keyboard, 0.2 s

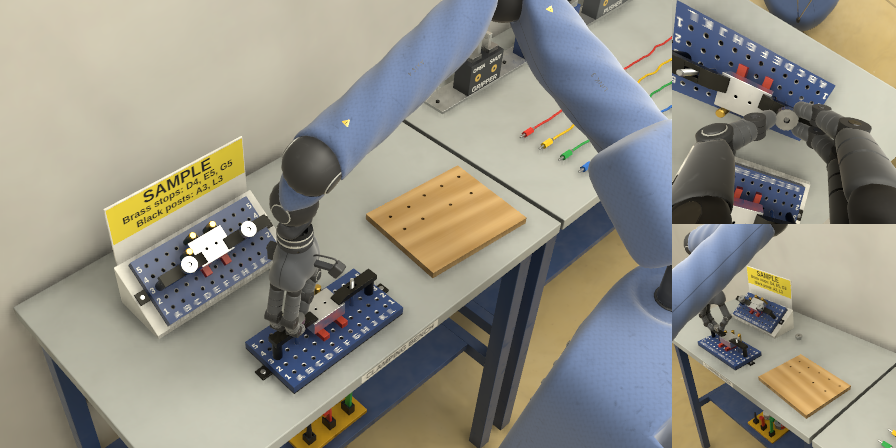R -59 1198 1010, -1 100 -1, -42 -1 -91, 21, tips 0 -21 176, 15 22 178, -15 22 178. Base. Camera 2155, 1 70 72, 100 -1 0

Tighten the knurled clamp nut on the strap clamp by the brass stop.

> d1 e21 x15
